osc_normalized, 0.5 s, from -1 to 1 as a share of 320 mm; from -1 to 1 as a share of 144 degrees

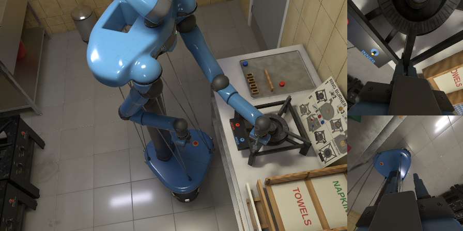R 195 -217 109, 0 0 -100, 0 -100 0, 44. L 582 -109 153, -1 0 -100, 97 -25 -1, 13. Base. Camera 633 -944 1716, -30 47 -83, 92 37 -12

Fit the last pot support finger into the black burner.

[0.000, 0.000, 0.000, 0.000, 0.000, 0.000, 0.06, 0.001, -0.001, -0.037, 0.000, 0.000, 0.000, 0.99, 0.000, 0.000, 0.000]
